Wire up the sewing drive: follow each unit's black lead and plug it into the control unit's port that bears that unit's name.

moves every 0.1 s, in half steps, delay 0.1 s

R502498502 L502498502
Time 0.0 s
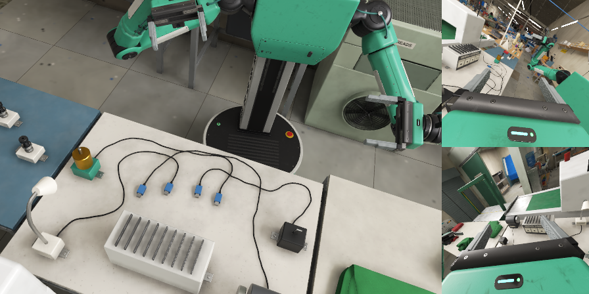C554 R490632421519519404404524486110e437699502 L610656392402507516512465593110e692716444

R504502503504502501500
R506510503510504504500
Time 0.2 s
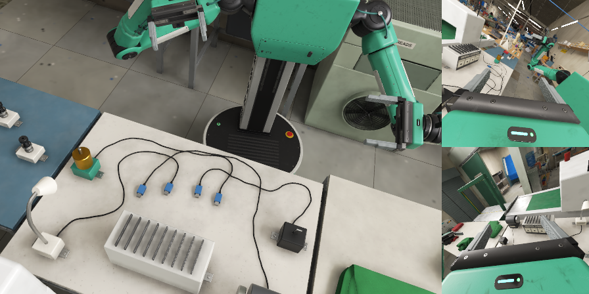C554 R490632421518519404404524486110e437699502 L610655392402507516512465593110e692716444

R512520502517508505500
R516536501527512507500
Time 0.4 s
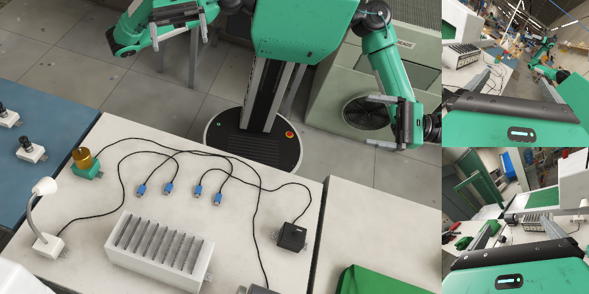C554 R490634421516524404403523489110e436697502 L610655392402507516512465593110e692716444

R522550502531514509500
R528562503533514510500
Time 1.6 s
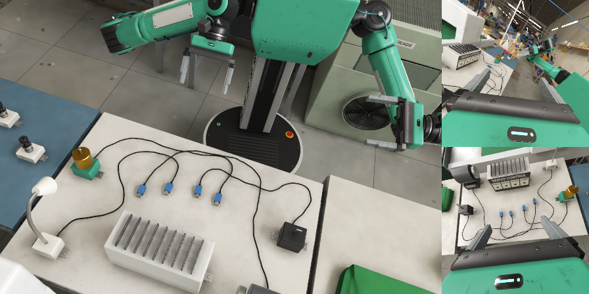C554 R506668421483577438404501527110e440675480 L610656392402507516512465593110e692716444

hold
hold
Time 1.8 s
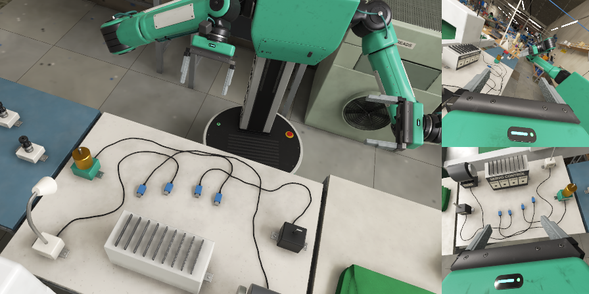C554 R506669421483578439404500528110e440675479 L610655392402507516512465593110e692716444

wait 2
R501496504
hold
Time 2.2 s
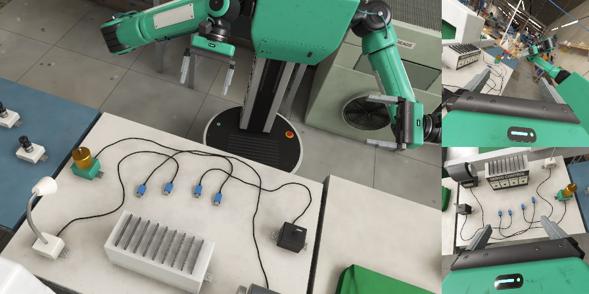C554 R506669421483578439404500528110e440675479 L610656392402507516512465593110e692716444

hold
R502498502500500500460
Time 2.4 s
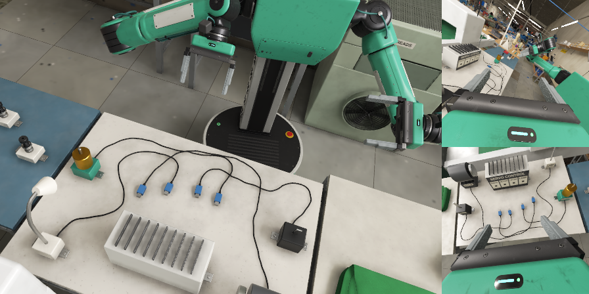C554 R506668421483578439404500528110e440674478 L610656392402507516512465593110e692716444

R498506498500500500460e495500507
R495520493500500500460e489498518
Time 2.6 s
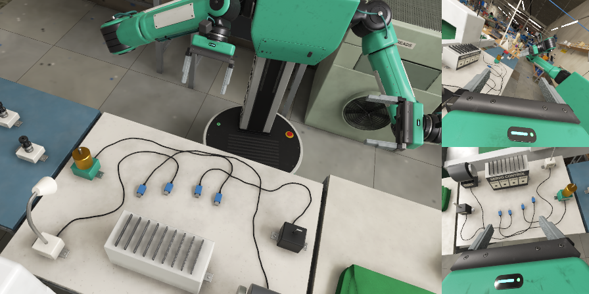C554 R506669421483578439404500528091e440674478 L610656392402507516512465593110e692716444

R489540482500500500460e480494533
R482558473500502500460e477494541
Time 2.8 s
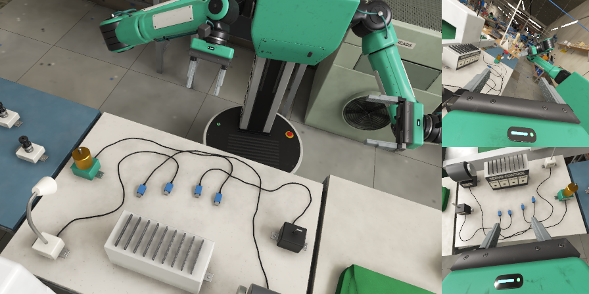C554 R505672420483578439404500528058e439674480 L610656392402507516512465593110e692716444

R475572465e481506541
R474584461e488524534
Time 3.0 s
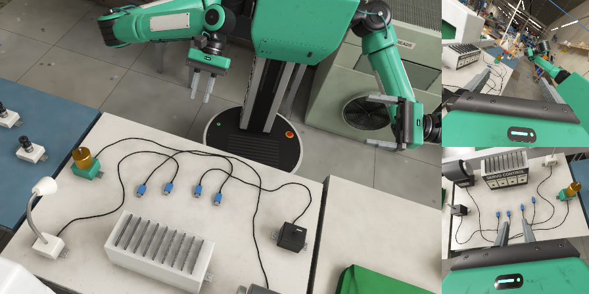C554 R503678416482578440404500529029e437673484 L610655392402507516512465593110e692716444

R475590459e491532531
R475590459
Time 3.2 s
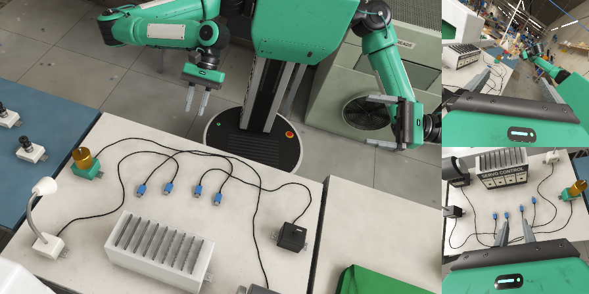C554 R500688411482578440404500529029e435675489 L610656392402507516512465593110e692716444

R475590459498502500500
R476592461
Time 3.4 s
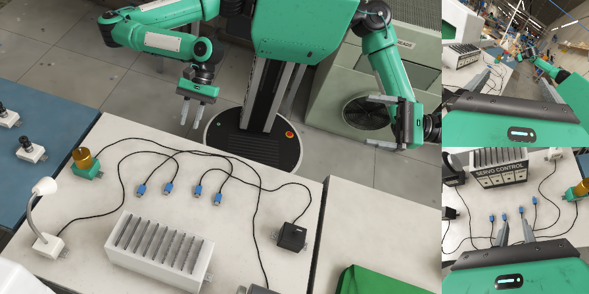C554 R497697407482578440404500529029e434679491 L610655392402507516512465593110e692716444

R476590461
R476592461500502500500
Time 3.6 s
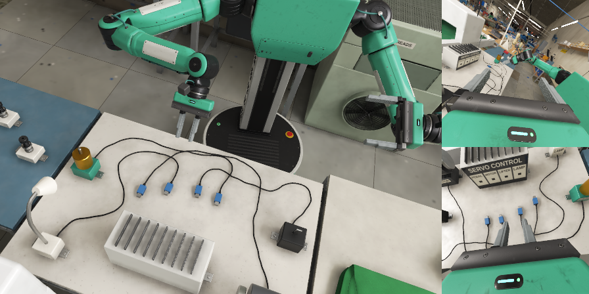C554 R494710401481578440404500530029e434684494 L610655392402507516512465593110e692716444

R478592462
R480592464e509528497
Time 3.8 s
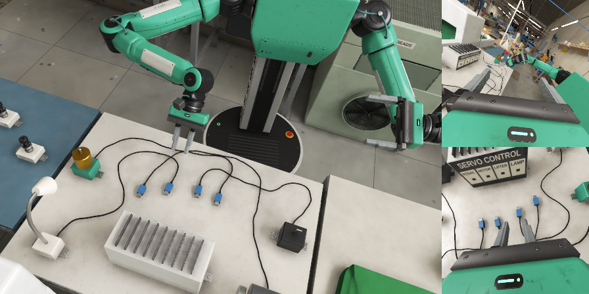C554 R492717398481578440405500530029e435685494 L610655392402507516512465593110e692716444

R483582471
R484570475498502500500
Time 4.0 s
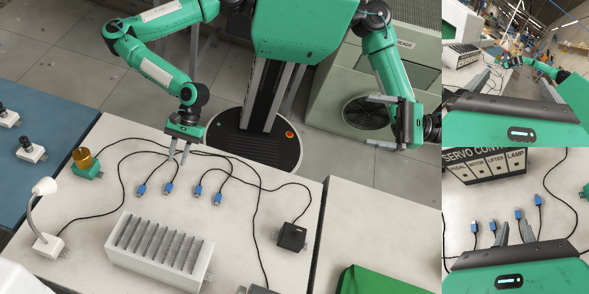C554 R489727394481578440405500530029e436689494 L610656392402507516512465593110e692716444

R491550484
R495528491
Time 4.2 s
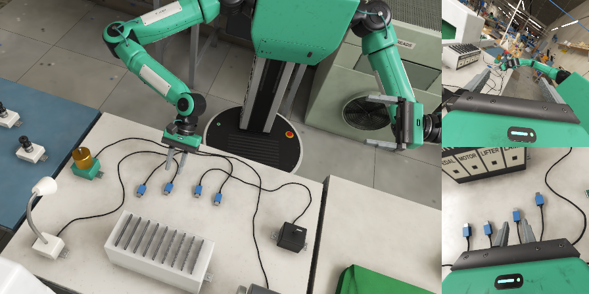C554 R488734391481578440405500531029e436691494 L610655392402507516512465593110e692716444

R498512498
hold
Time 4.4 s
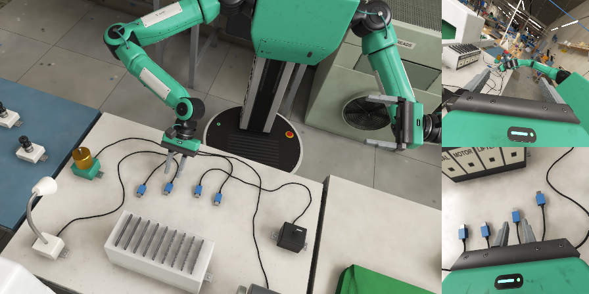C554 R487737390481578440405501531029e437693494 L610655392402507516512465593110e692716444

hold
hold
R500500498
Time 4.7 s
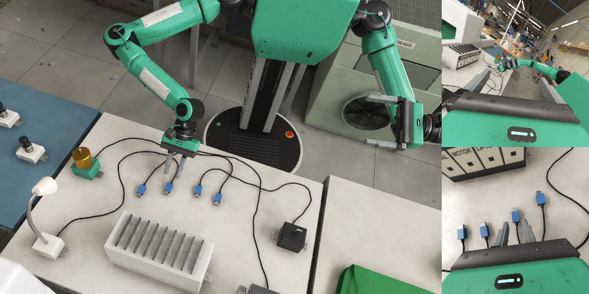C554 R487737390481577440405501531029e437693494 L610655392402507516512465593110e692716444

R499506492
R496516485
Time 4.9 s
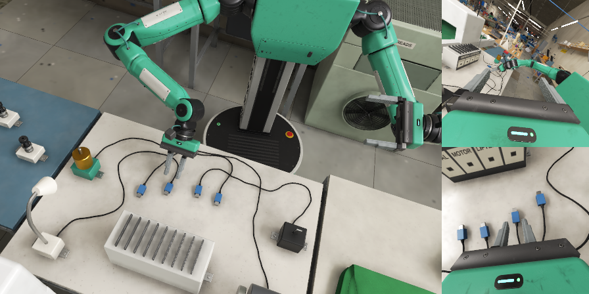C554 R487737390481577440405501531029e437693494 L610655392402507516512465593110e692716444

R493524481
R492530478
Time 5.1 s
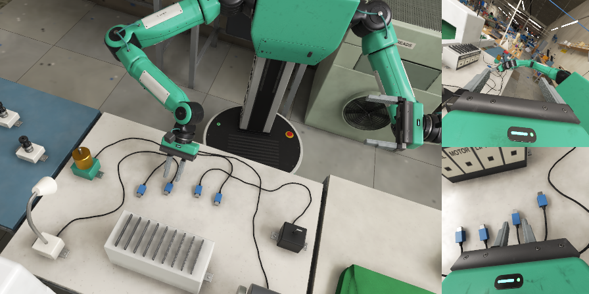C554 R486740387481577440405500531029e438694493 L610656392402507516512465593110e692716444

R493530481500502502500
R496522487
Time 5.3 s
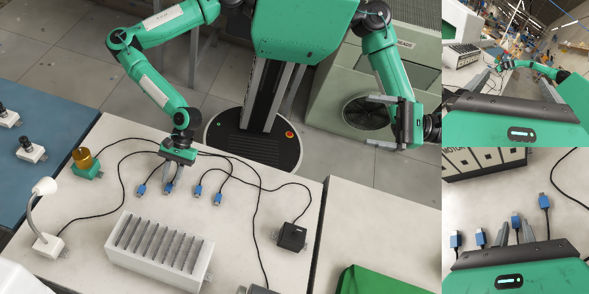C554 R486743385481578440405500531029e439695492 L610656392402507516512465593110e692716444

R499512492
R501504496
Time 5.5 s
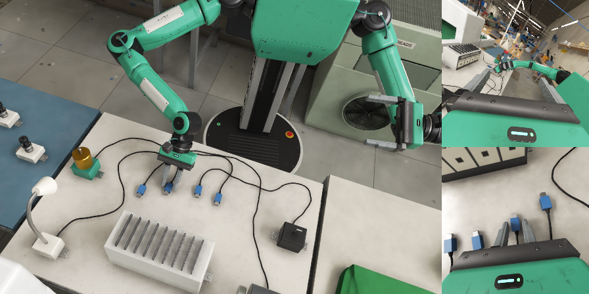C554 R485745384479577440405500532029e440697491 L610656392402507516512465593110e692716444

hold
hold
